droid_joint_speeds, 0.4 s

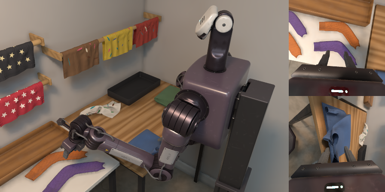R joints 48 24 -121 124 -31 -110 64, 257 -61 864, 75 -9 -66, 65 -8 75, 48. L joints 9 -7 20 111 -19 -94 -2, 536 297 961, 42 0 -91, 0 -100 0, 46. Torso joints 795. Base. Camera -166 885 1822, 42 -73 -54, -86 -51 3

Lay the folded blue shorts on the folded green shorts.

[-0.10, 0.18, 0.21, 0.20, 0.07, 0.07, -0.28, 0.56, 0.00, 0.00, 0.00, 0.00, 0.00, 0.00, 0.00, 0.58, 0.000, 0.000, 0.000, 0.000]
